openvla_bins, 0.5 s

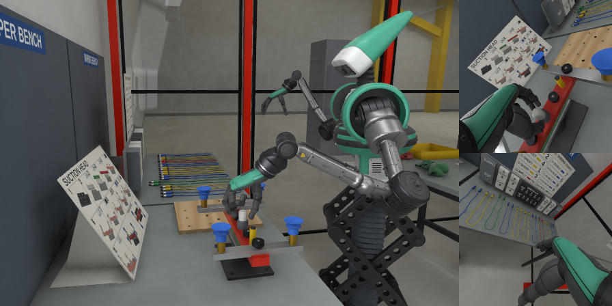R 239 -212 1810, -1 98 21, -98 -4 17, 96, tips 15 -12 123, 21 106 124, 4 106 125, -13 107 122, -28 104 102. L 36 160 908, -3 98 21, 96 9 -28, 29, tips 15 -25 124, 24 -69 125, 7 -69 125, -10 -41 64, -22 -39 58. Base. Camera 463, 1 -98 -20

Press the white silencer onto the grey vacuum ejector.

128 128 128 128 128 128 255 128 128 128 128 128 128 128 128 128 128 128 128 128 128 128 130 102 109 128 128 128 76 128 128 128 128 128 128 128 128 128 128 128 129 128 128 128 128 128 128
